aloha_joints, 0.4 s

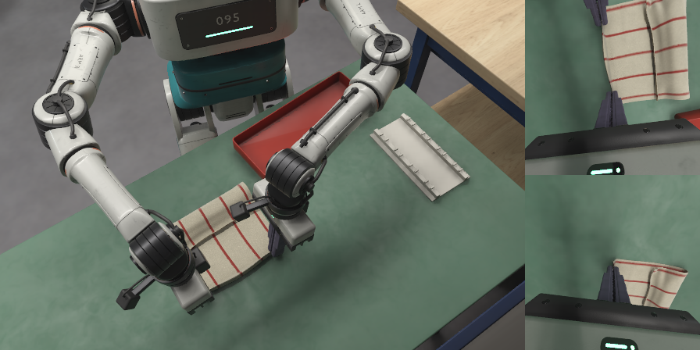R joints 98 19 -102 49 -71 88 -80, 611 -172 882, -4 11 -99, -95 -31 0, 2. L joints 95 6 -91 60 97 -85 -17, 559 -13 882, 4 -12 -99, -95 -31 0, 2. Torso joints 278. Camera 922 -88 1763, -52 9 -85, 24 97 -5
[1.654, 0.097, -1.588, 1.054, 1.687, -1.483, -0.294, 0.02, 1.719, 0.339, -1.775, 0.848, -1.246, 1.527, -1.401, 0.02, 0.278]

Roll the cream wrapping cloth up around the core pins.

[1.744, 0.142, -1.555, 1.302, 1.739, -1.530, -0.084, 0.02, 1.857, 0.560, -1.794, 1.245, -1.206, 1.544, -1.231, 0.02, 0.277]
